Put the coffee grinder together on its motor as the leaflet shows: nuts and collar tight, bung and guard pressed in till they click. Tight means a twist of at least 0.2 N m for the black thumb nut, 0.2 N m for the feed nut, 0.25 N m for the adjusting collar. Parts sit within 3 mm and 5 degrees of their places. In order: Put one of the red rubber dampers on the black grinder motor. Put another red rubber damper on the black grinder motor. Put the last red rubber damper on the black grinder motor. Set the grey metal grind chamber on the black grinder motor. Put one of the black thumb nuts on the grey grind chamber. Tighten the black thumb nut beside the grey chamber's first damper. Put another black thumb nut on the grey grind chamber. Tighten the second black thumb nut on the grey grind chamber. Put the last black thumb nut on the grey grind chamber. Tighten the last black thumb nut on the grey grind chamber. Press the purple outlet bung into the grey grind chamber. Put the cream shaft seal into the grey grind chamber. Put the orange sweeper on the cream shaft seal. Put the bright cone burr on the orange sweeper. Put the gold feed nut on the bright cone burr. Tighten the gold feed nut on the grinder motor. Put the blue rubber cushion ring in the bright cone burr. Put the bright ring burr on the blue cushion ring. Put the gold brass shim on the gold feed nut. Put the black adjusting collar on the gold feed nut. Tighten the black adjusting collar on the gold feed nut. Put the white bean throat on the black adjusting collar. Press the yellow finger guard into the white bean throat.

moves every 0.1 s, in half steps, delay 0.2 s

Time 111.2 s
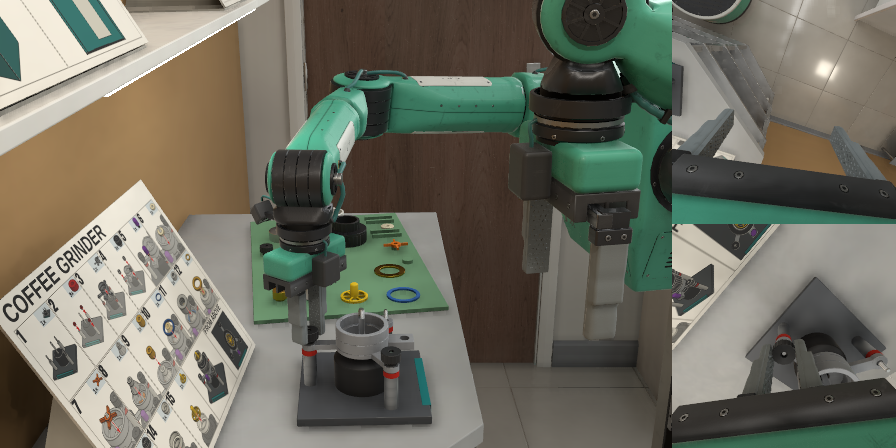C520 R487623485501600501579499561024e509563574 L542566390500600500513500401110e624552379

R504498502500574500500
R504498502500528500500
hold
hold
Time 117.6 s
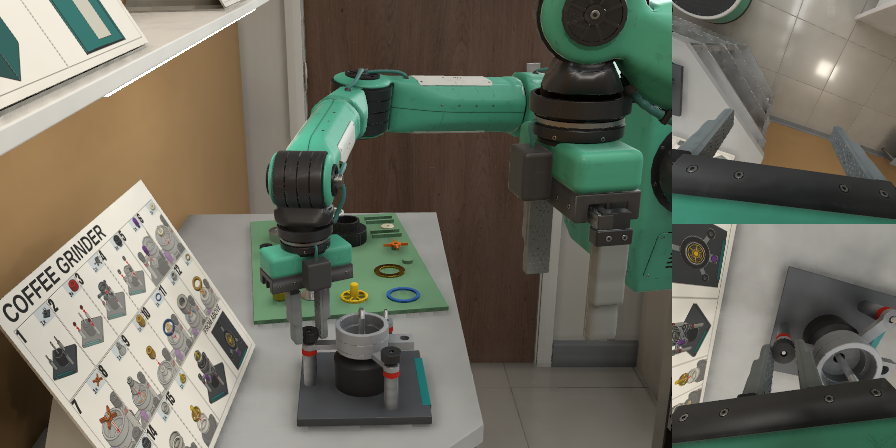C520 R487623484500600501592499540024e509563574 L542566390500600500513500401110e624552379

R502498504500502500515
R502498504500502500509
hold
hold
R502494500
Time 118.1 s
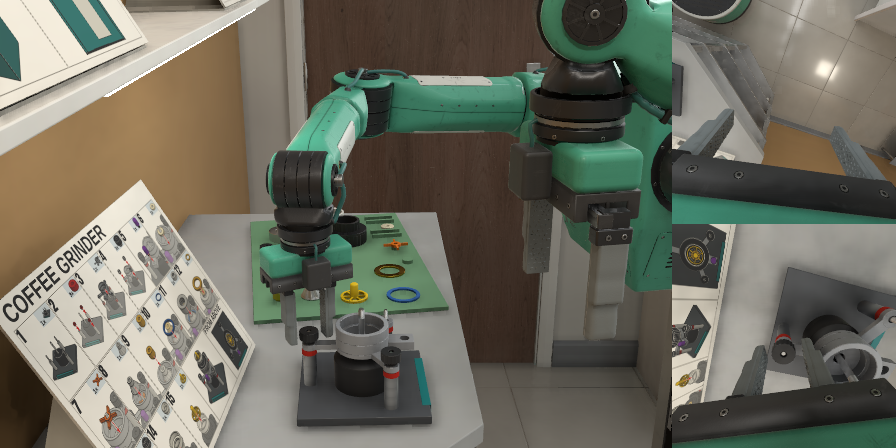C520 R487623485501600501592499539033e509563574 L542566390500600500513500401110e624552379

R502476502
R502458508500498500500
R496444538500482500500
R489442572500464500500
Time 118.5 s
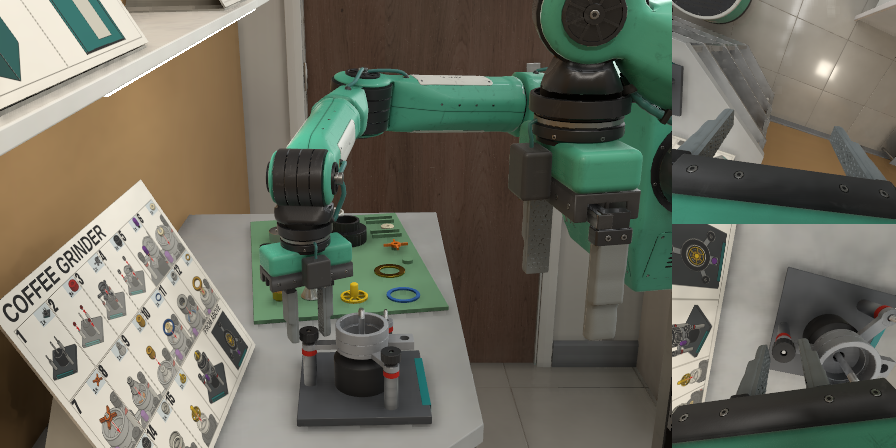C520 R487620485500600501592499539033e509560575 L542566390500600500513500401110e624552379

R481466605500452500500
R476492623500444500500
R476510631500434500500
R476516629500428500508
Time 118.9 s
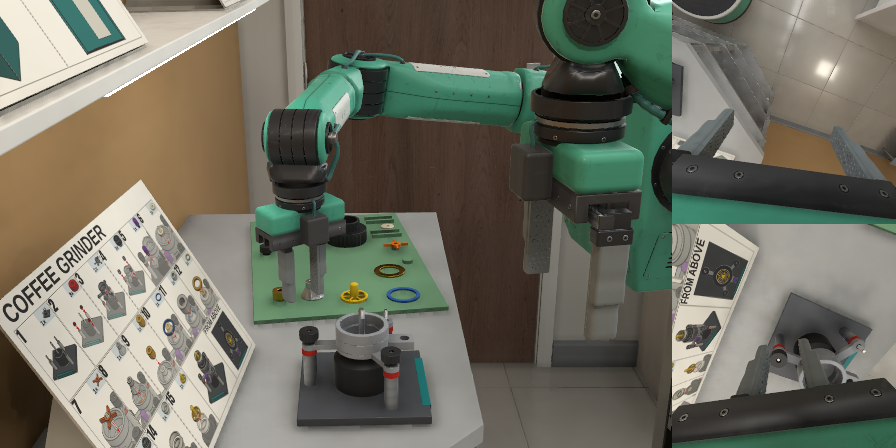C520 R484612500500600501578499562033e507557593 L542566390500600500513500401110e624552379

R478516627502426498500
R478516629502420498500
R478516627502418500500
R478516629500414500500
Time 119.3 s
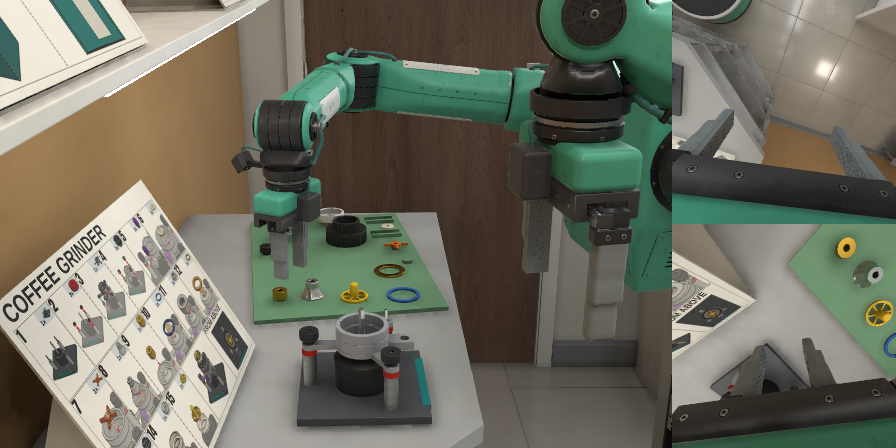C520 R479615527500600501537499593041e507560618 L542566390500600500513500401110e625552379

R478516629502412500500
R476516629502412500500
R476516629502412498500
R478516629500412498500
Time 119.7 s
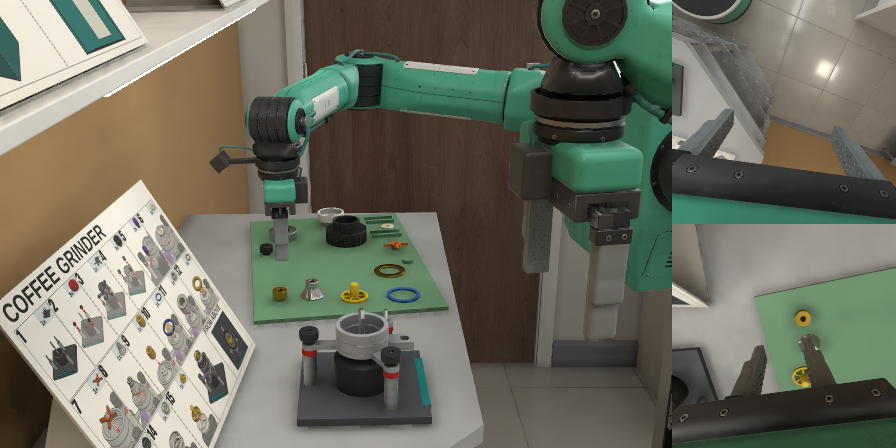C520 R474619553500600501476499597041e513564640 L542566390500600500513500401110e625552379

R478516627500416500500
R478516627502418500500e547508574
R476518627502420500500e545504564
R478520621502426500500
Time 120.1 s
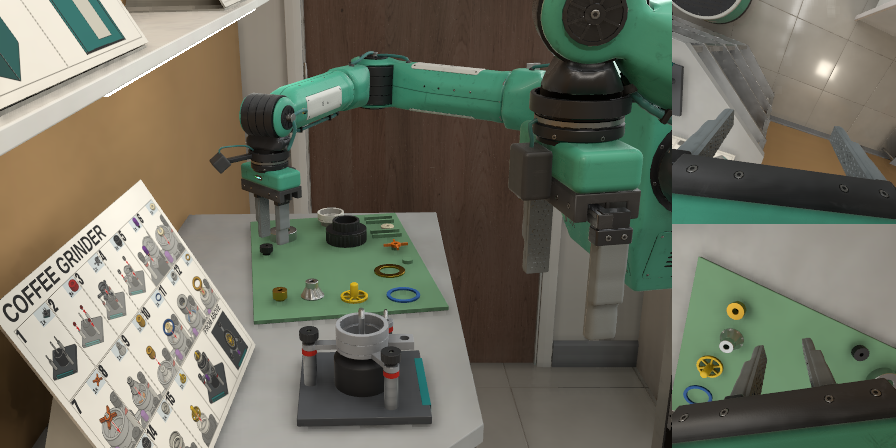C520 R469623580500600500424500565041e523567658 L542566390500600500513500401110e625552379

R483528601500432498500
R486532577500436498500
R492536546502444500500
R497530522502454500500
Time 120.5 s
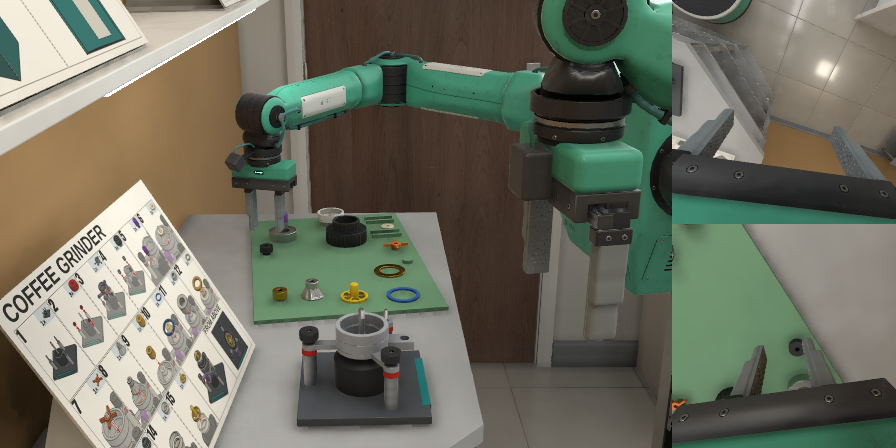C520 R464628602501600500402501519041e531570668 L542565390500600500513500401110e624553379

R502516504500474500500
hold
R502498500
R502498502
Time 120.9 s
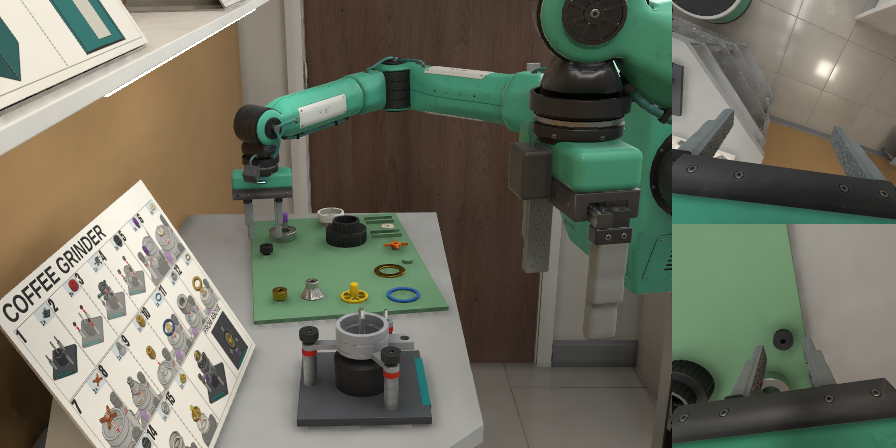C520 R464633607501600501400501492041e532572669 L542566390500600500513500401110e624553379

R502500502e496494498
R502508502e496496498
R502516500500498502500
R504524500
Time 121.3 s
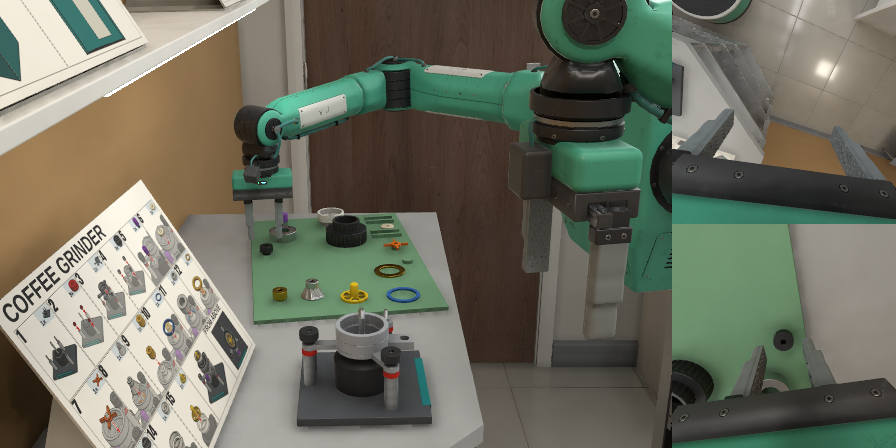C520 R463634607500600501400500492041e532571669 L542565390500600500513500401110e625552379

R502522500
R502518502
R502512502
hold
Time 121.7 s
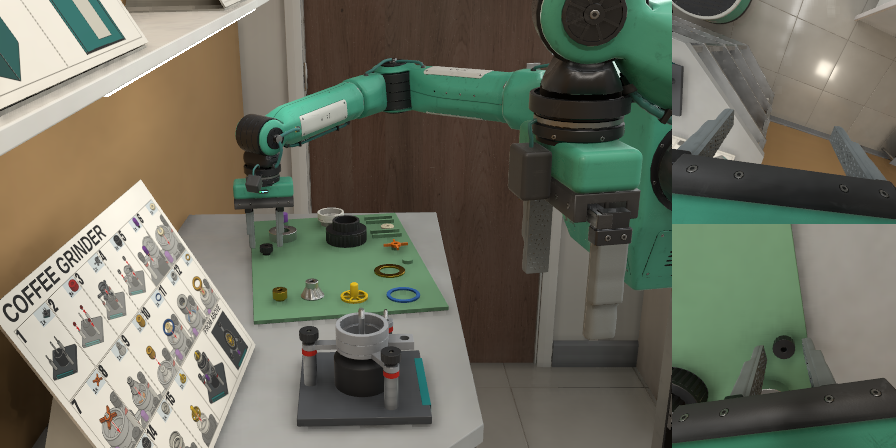C520 R464639607500600501400500491041e531573669 L542566390500600500513500401110e625552379

hold
hold
R502498500500500500477
hold
hold
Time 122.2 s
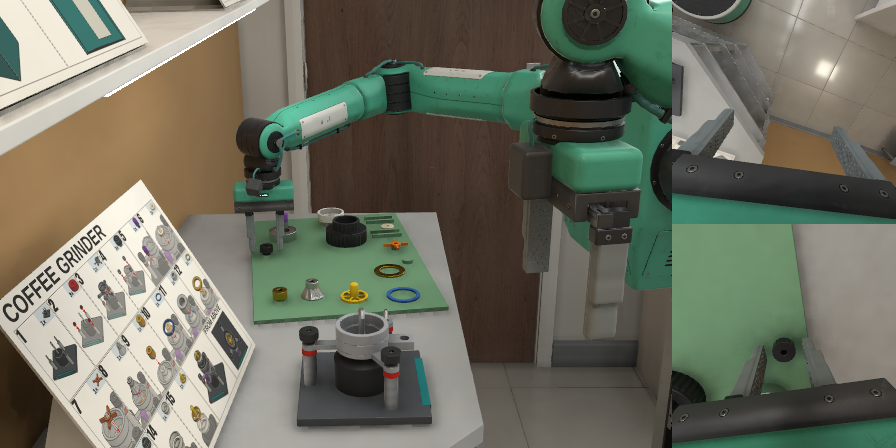C520 R464639607500600501400500491041e531573669 L542566390500600500513500401110e625552379

R502500502
R502488502500492500500
R502466500500474500493
R511440482500458500504
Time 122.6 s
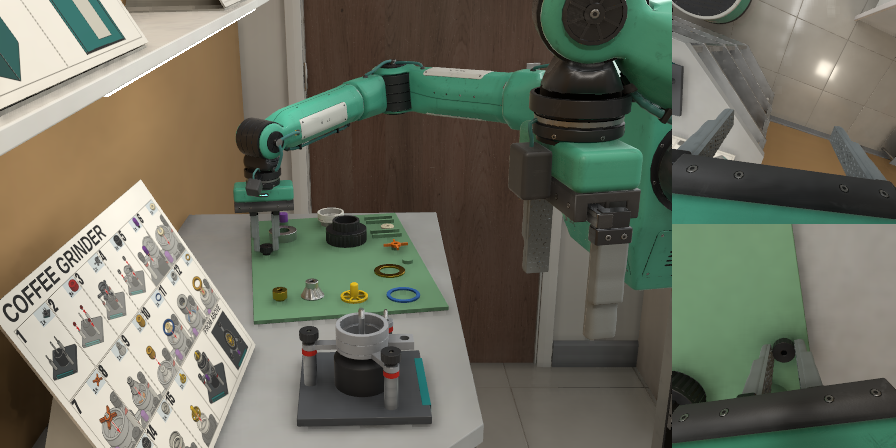C520 R464639607500600501400500491024e531573669 L542566390500600500513500401110e625552379

R524422453500446500500
R538428422502438500500
R549450396502432498500
R556468382500428498500e460482450
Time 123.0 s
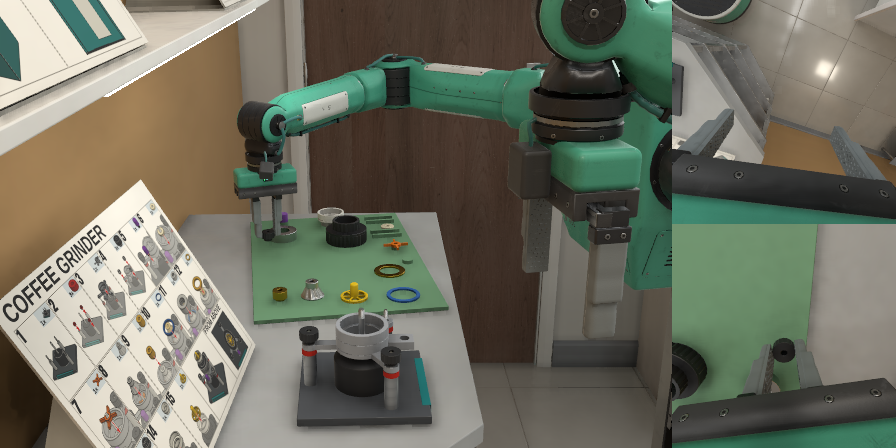C520 R467627600499600500408500460024e530568667 L542565390500600500513500401110e625552379

R558478379500422498500e455484438
R560480381500418498500e455490434
R562482379500416498500e454490424
R558480381498414498500
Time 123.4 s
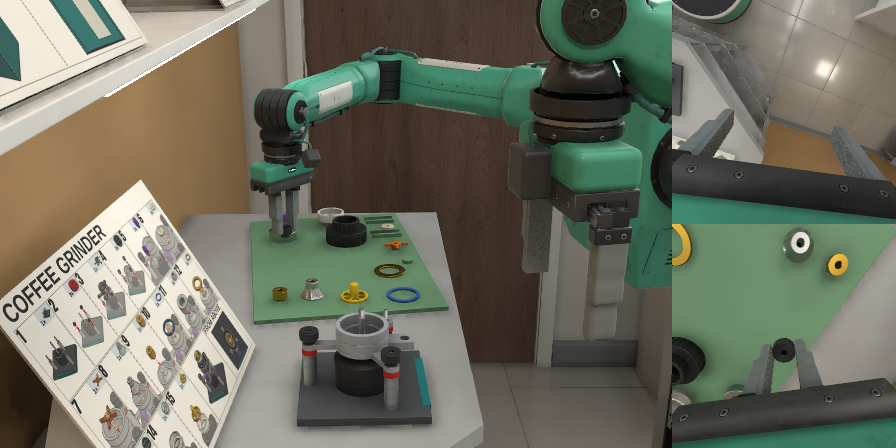C520 R478621576500600501442501418024e521565655 L542566390500600500513500401110e625552379

R560482379498412498500
R558482381500412500500
R558482381500414500500
R560480381500414500500
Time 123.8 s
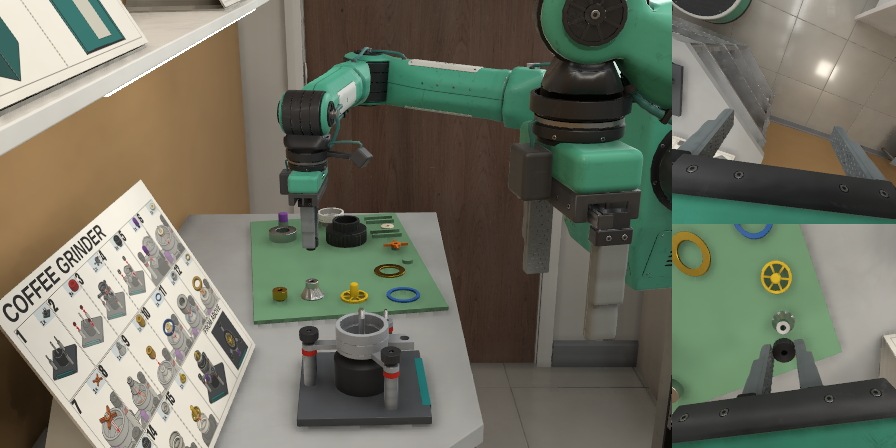C520 R490617550500600501501501400024e512563637 L542566390500600500513500401110e625552379

R560480379498416498500
R560480381498420500500
R558482383500426500500
R553486390500430500500e493492388
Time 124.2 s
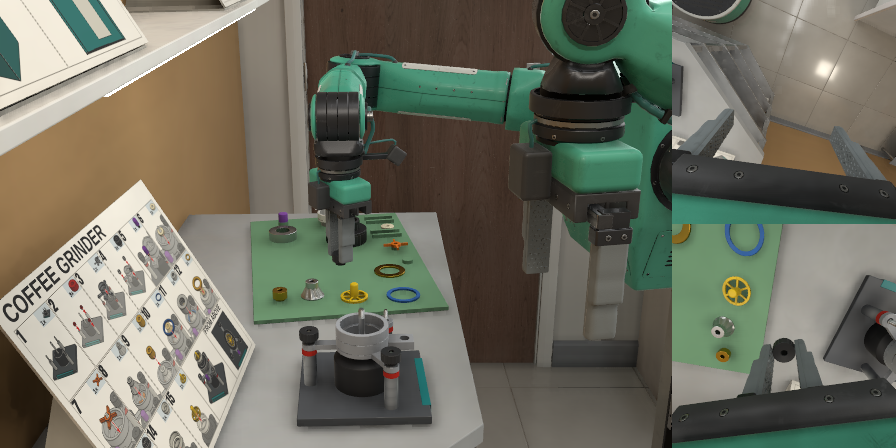C520 R501613525500600501559501419024e506562614 L542566390500600500513500401110e625552379

R546492408500434500500e501492404
R535502432498442500500
R524510459498450500500
R511510480498464500500
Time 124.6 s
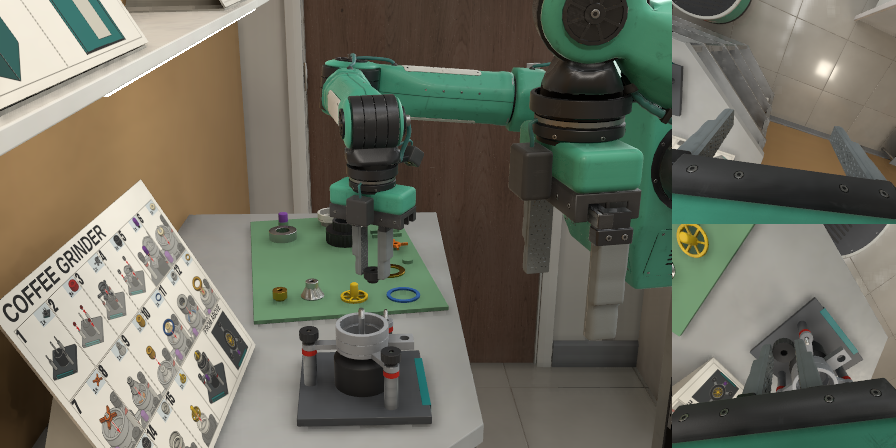C520 R512611503500600502590501457024e506561593 L542566390500600500513500401110e624552379

R506506496500482500500
hold
R502498502
hold
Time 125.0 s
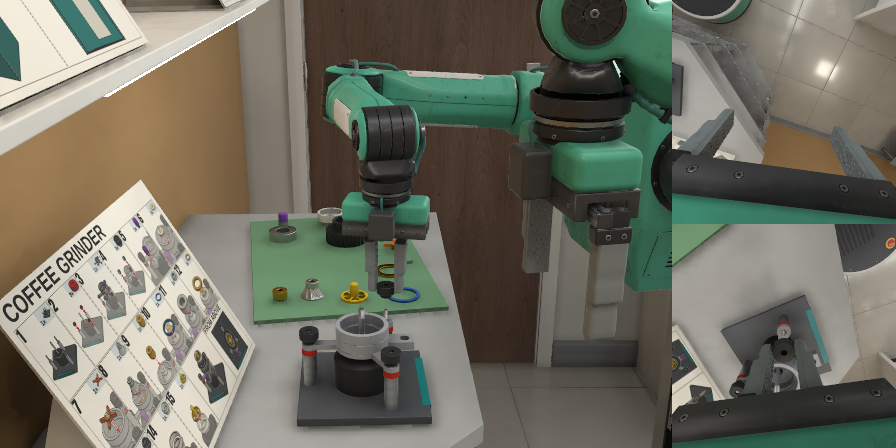C520 R514613499500600501597500477024e506562591 L542566390500600500513500401110e624552379

R502500502
R502504504498500500500
R502508506
R500508504
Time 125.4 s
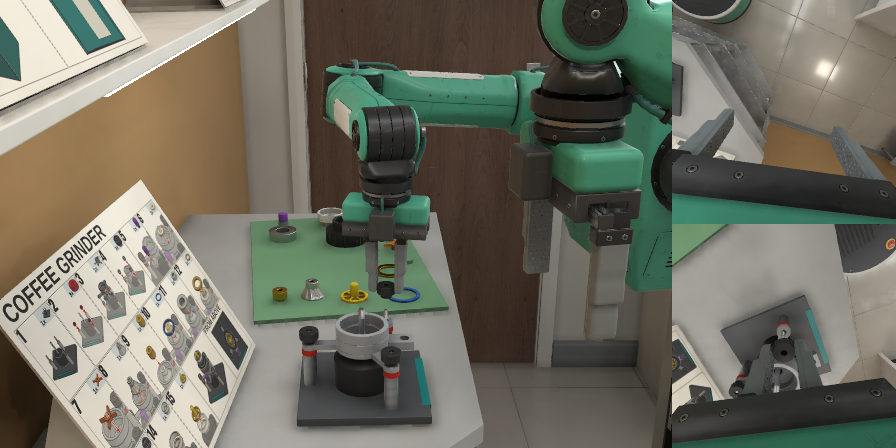C520 R514613499500600501597500477024e506562591 L542566390500600500513500401110e625552379

R500508502
R502508502
R502508502
R502508504
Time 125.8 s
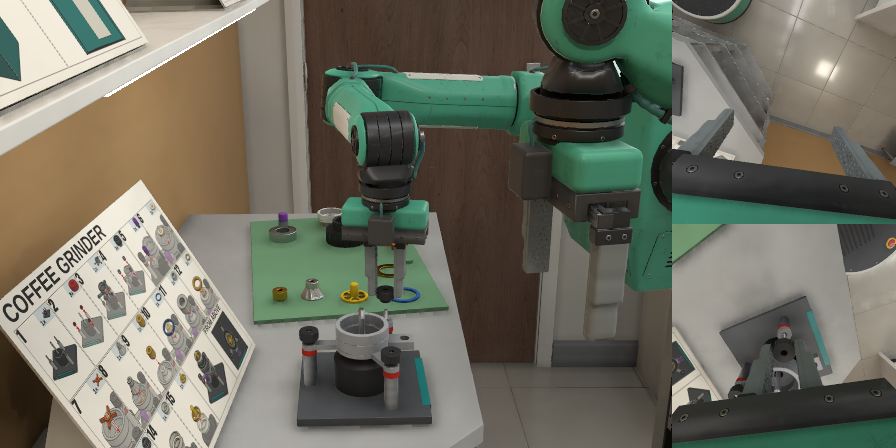C520 R513615499500600500597500477024e506564591 L542566390500600500513500401110e624552379

R502510504
R502510502
R502510502
R502508502
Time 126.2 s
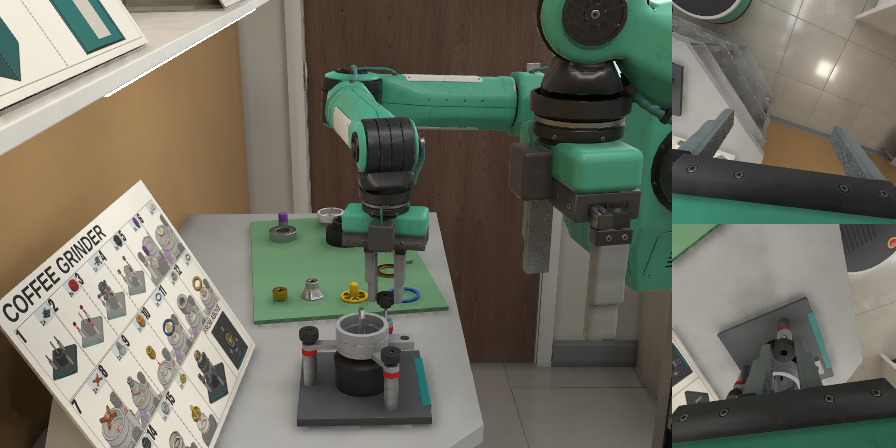C520 R513618499500600500597500477024e506565591 L542566390500600500513500401110e624552379

R502508502
R502508502
R502510502
R502508502
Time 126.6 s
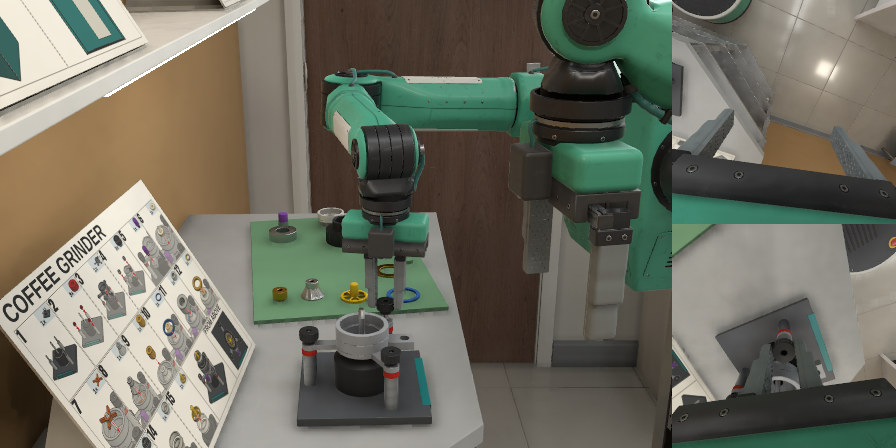C520 R513620499500600501597500477024e506566591 L542566390500600500513500401110e624552379

R502506502
hold
hold
R502502502500548500490
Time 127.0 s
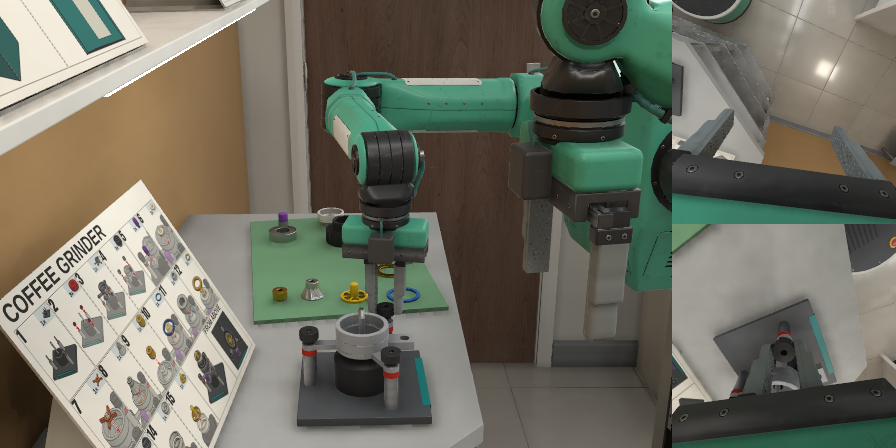C520 R513621499500600501597500477024e506567591 L542566390500600500513500401110e624552379

R502502502500596500500
R502502502500622500500
R502504502500622500500
R502504502500622500500
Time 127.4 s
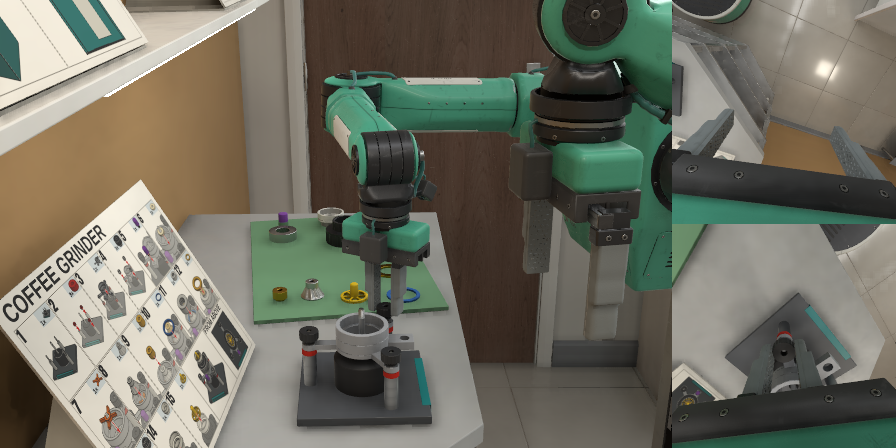C520 R513621499500600501572500431024e506566591 L542566390500600500513500401110e624552379

R502504502500622500500
R502504502500624500500
R502504502500624500500e500492500
R502504502500622500500
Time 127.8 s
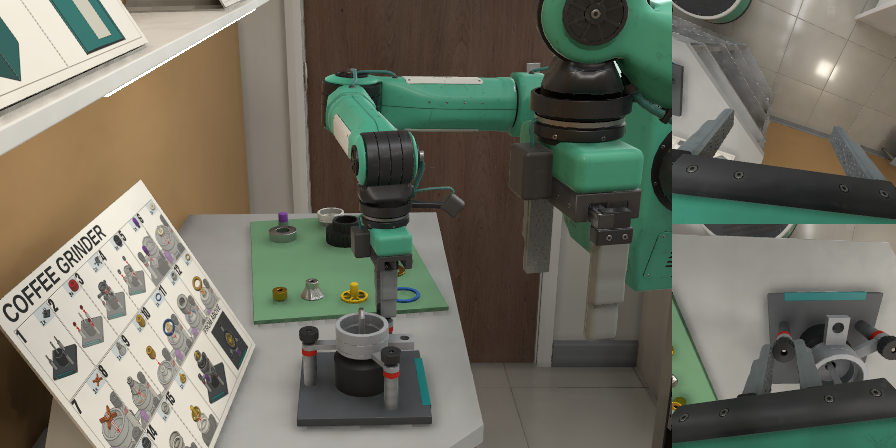C520 R513621499501600501493501400024e506565591 L542566390500600500513500401110e624552379

R502504502500622500500
R502504502500622500500
R502504502500622500500
R502504502500622502500
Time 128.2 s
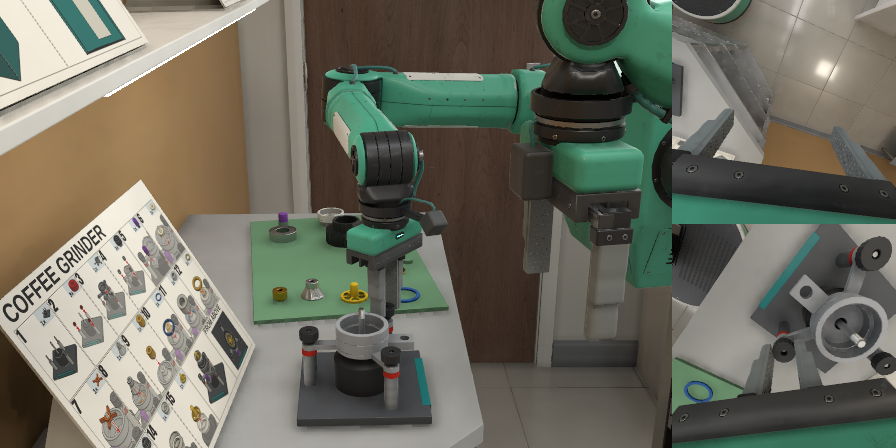C520 R513621499501600501419501441024e506564591 L542566390500600500513500401110e625552379

R502504502500622502500e502488496
R502504502500622500500
R502504502500624500500
R502504502500622500500
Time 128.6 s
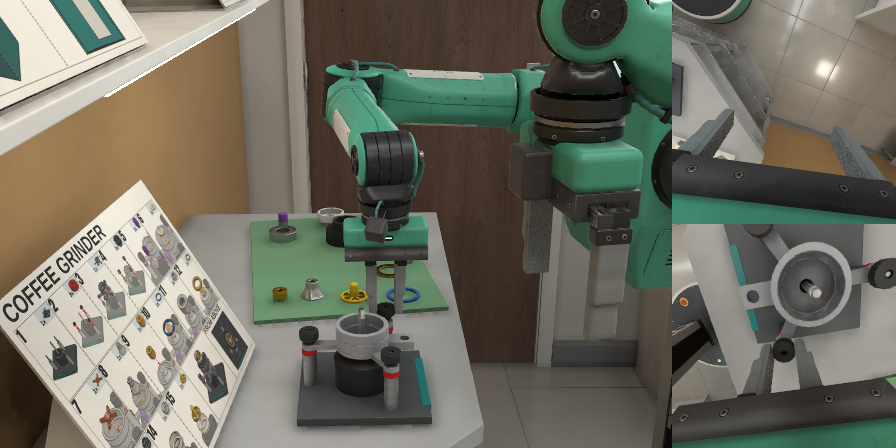C520 R513621499501600501403501523024e506561591 L542566390500600500513500401110e624552379

R502504502500622500500
R502504502500622500500
R502504502500622500500
R502504502500624500500
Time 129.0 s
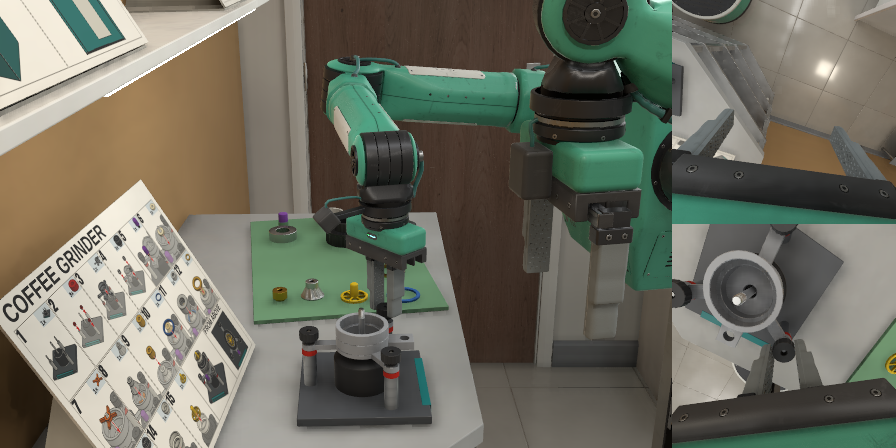C520 R513621499501600500454500589024e506559591 L542566390500600500513500401110e624552379

R502504502500624500500e502484496
R502504502500622500500
R502504502502622500500
R502504502502622500500
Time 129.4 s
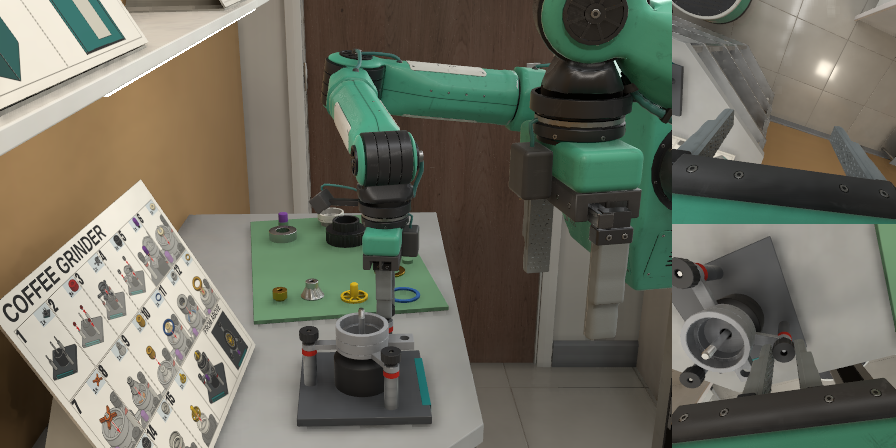C520 R513621499501600500539500592024e507556591 L542566390500600500513500401110e625552379

R502504502500616500500
R502504502500574500500
R502504502500530500500
hold
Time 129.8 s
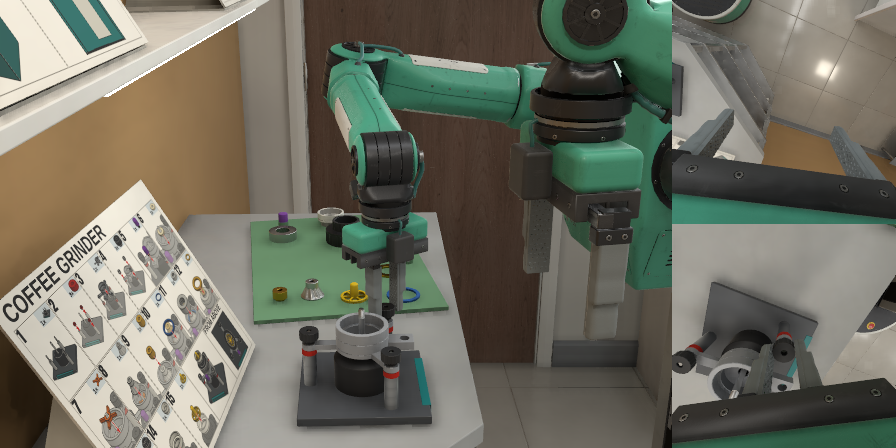C520 R513621499501600500591499542024e507553591 L542566390500600500513500401110e625552379

hold
R502498502
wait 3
R502500502500450500514
R502502502500402500508
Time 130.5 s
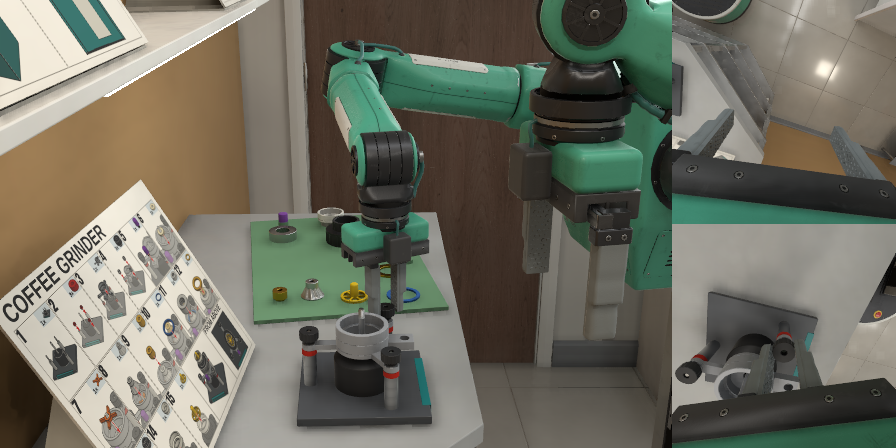C520 R513621499501600500592499540024e507553591 L542566390500600500513500401110e625552379

R502502502500378500500
R502500502500376500500
R502498502500378500500
R502498502500376500500
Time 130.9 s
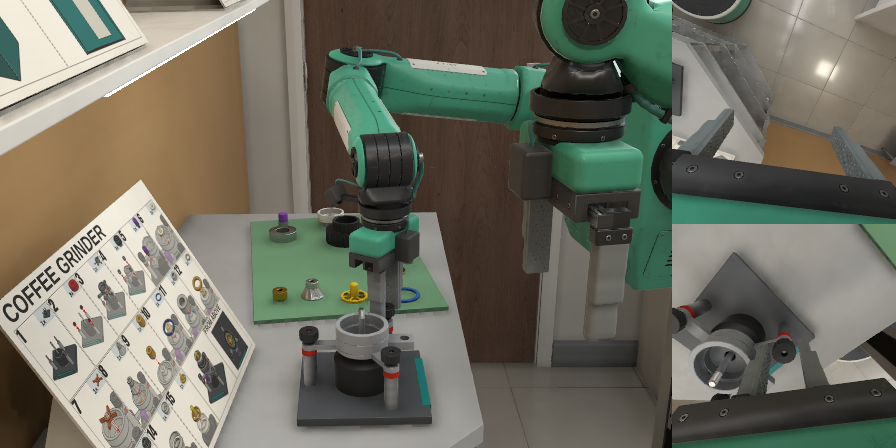C520 R513622499501600501538499593032e507557591 L542566390500600500513500401110e625552379

R502498504500376500500
R504498502500376500500
R502498502498376500500
R502498502498378500500
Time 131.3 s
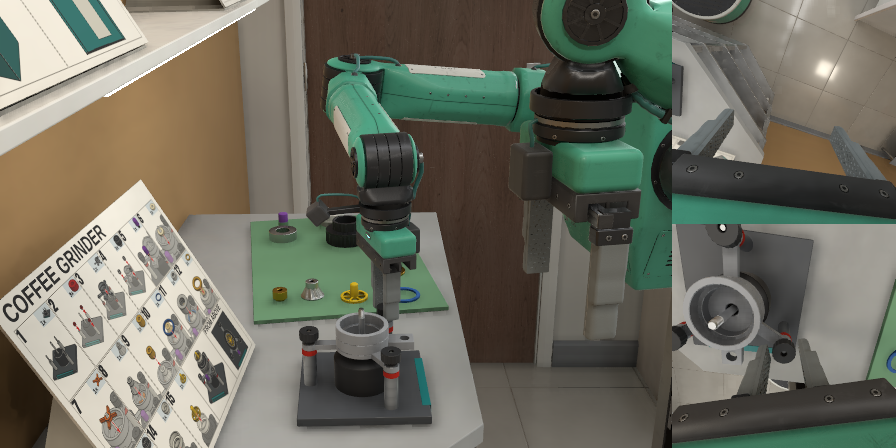C520 R514622499501600501451499587032e506560591 L542566390500600500513500401110e625552379

R502498504500376500500
R502498502500376500500
R502500500500376500500
R502500502500378500500
